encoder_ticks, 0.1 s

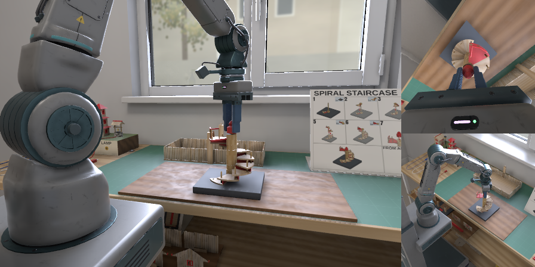R joints 21 14 -9 114 3 52 10, 432 -209 170, 0 0 -100, 67 74 0, 25. Torso joints 410. Base. Camera -253 -333 272, 94 29 -17, 29 -96 -1
2292,2206,1947,3351,2078,2634,2166,25,410,0,0,2048

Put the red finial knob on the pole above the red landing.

2247,2210,1894,3353,2100,2631,2482,14,410,0,0,2048
